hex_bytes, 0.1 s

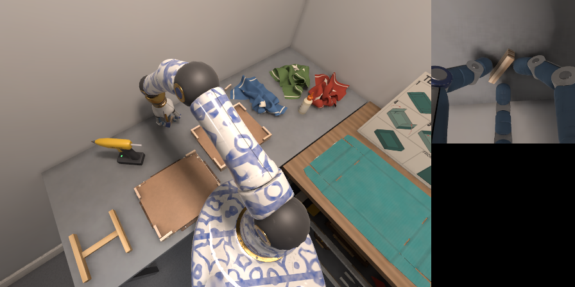R -213 744 558, 4 98 18, -98 1 18, 28, tips 0 -22 147, 19 11 147, -19 11 146. Base. Head -6 60. Camera 765, 0 87 50, 100 0 0

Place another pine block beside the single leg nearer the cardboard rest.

7F97FC800800800800CD0800800800800800800800800800800800800800800
